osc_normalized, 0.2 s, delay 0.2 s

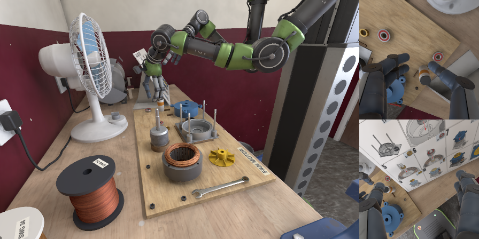R 485 -305 214, 51 -26 -82, -57 -81 -10, 126, tips 0 -75 146, 12 74 147, -12 74 147. L 620 -127 101, 10 2 -99, 42 -91 3, 34, tips 0 25 145, 12 -25 146, -12 -25 146. Base. Camera 721 562 322, -27 -86 -44, -95 32 -3

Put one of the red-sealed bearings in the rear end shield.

[0.000, 0.000, 0.000, 0.000, 0.000, 0.000, -1.00, 0.000, 0.000, 0.000, 0.000, 0.000, 0.000, 0.000, 0.000, 0.000, 0.021, -0.070, -0.108, 0.003, 0.034, 0.026, 0.35, 0.000, 0.000, 0.000, 0.000, 0.000, 0.000, 0.000, 0.000, 0.000, 0.000, 0.000, 0.000]
